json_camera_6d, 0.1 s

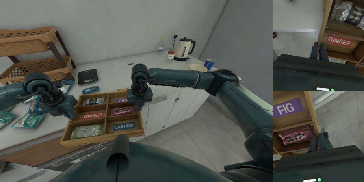R 12 88 477, 0 71 70, 99 -10 10, 8. L -316 122 444, 0 70 71, 99 -10 10, 8. Base. Head -8 44. Camera 1433, 0 -72 -69
{"right": {"position": [0.012, 0.088, 0.477], "rotation": [-0.142, -0.697, 0.703, 0.990, -0.098, 0.102], "gripper": 0.008}, "left": {"position": [-0.316, 0.122, 0.444], "rotation": [-0.143, -0.703, 0.696, 0.990, -0.103, 0.100], "gripper": 0.008}, "base": [0.000, 0.000, 0.000], "head": [-0.140, 0.767]}

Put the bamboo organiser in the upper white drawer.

{"right": {"position": [0.013, 0.087, 0.477], "rotation": [-0.144, -0.699, 0.701, 0.990, -0.100, 0.103], "gripper": 0.000}, "left": {"position": [-0.318, 0.121, 0.443], "rotation": [-0.148, -0.705, 0.694, 0.989, -0.105, 0.104], "gripper": 0.000}, "base": [-0.023, 0.036, 0.004], "head": [-0.140, 0.767]}
